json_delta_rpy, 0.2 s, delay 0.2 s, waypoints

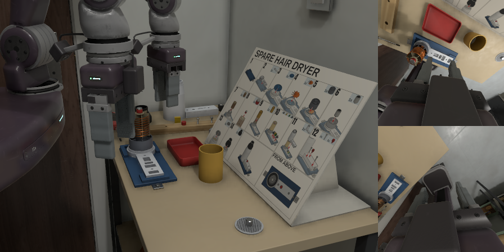R 316 -192 203, 1 0 -100, -26 -97 0, 71. L 386 129 172, -1 1 -100, 53 -85 -1, 43. Base. Camera 411 -738 429, 3 93 -35, 100 -3 0

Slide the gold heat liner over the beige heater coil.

{"right": {"position": {"x": 0.0, "y": 0.1, "z": -0.2}, "rotation": {"roll": 0.1, "pitch": 0.0, "yaw": -0.1}}, "left": {"position": {"x": 79.1, "y": -60.7, "z": -28.1}, "rotation": {"roll": -0.1, "pitch": -0.3, "yaw": -0.3}, "grip": 0.75}, "base": {"forward": 0.1, "left": 0.5, "turn_left": 0.0}}
